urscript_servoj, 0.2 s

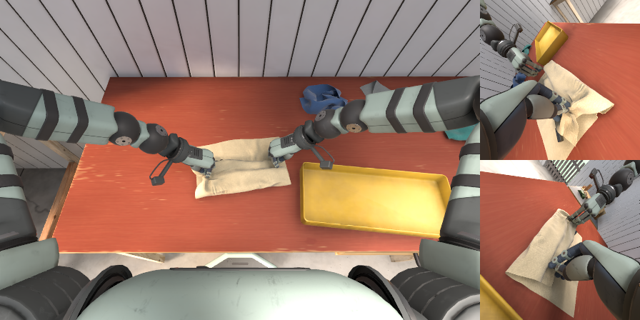R joints 109 33 32 104 6 -19 -107, 438 -113 896, 0 0 -100, 1 100 0, 0, tips 13 46 101, 22 41 105, 4 36 101, -11 42 102. L joints 111 34 31 114 5 -9 -104, 403 102 896, 0 0 -100, -7 100 0, 0, tips 13 -41 104, 20 -46 107, 3 -40 106, -11 -38 102. Torso joints 801. Base. Head 0 62. Camera 120 0 1515, 47 0 -88, 0 -100 0
servoj([1.9055, 0.5719, 0.5639, 1.8106, 0.0977, -0.3348, -1.8600]) # right
rq_move(255) # right
set_thumb([0.013, 0.046, 0.101]) # right
set_index([0.022, 0.041, 0.105]) # right
set_middle([0.004, 0.036, 0.101]) # right
set_ring([-0.011, 0.042, 0.102]) # right
servoj([1.9331, 0.6010, 0.5449, 1.9841, 0.0856, -0.1536, -1.8085]) # left
rq_move(255) # left
set_thumb([0.013, -0.041, 0.104]) # left
set_index([0.020, -0.046, 0.107]) # left
set_middle([0.003, -0.040, 0.106]) # left
set_ring([-0.011, -0.038, 0.102]) # left
set_torso([0.801])
set_base([0.000, 0.000, 0.0000])
set_head([0.0013, 1.0822])

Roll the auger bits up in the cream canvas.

servoj([1.9174, 0.5773, 0.5616, 1.8211, 0.1012, -0.3358, -1.8583]) # right
rq_move(180) # right
set_thumb([0.009, 0.016, 0.105]) # right
set_index([0.022, 0.063, 0.107]) # right
set_middle([0.002, 0.062, 0.105]) # right
set_ring([-0.011, 0.060, 0.103]) # right
servoj([1.9608, 0.6129, 0.5406, 2.0211, 0.0942, -0.1426, -1.8010]) # left
set_thumb([0.019, -0.078, 0.078]) # left
set_index([0.015, -0.016, 0.090]) # left
set_middle([0.005, -0.026, 0.098]) # left
set_base([0.000, 0.000, -0.0001])
set_head([0.0036, 1.0801])
